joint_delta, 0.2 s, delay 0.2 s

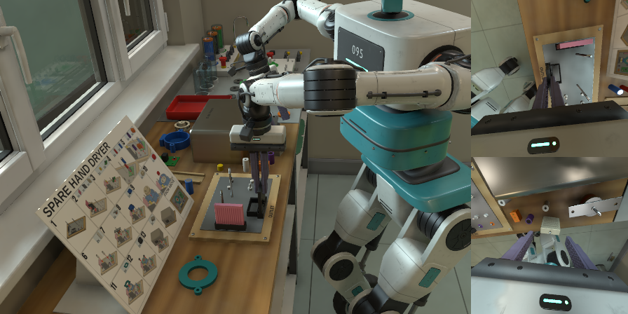R joints 56 93 -66 134 -75 83 -95, 229 -305 106, -24 25 -94, -72 -69 0, 86. L joints 102 8 -111 97 100 -70 148, 394 -16 86, 0 0 -100, 89 -47 0, 7. Torso joints 313. Base. Camera 712 955 764, -22 -84 -50, -95 30 -8

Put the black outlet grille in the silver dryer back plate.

R500501500500500500499500 L498500498502496503503511 B500500500
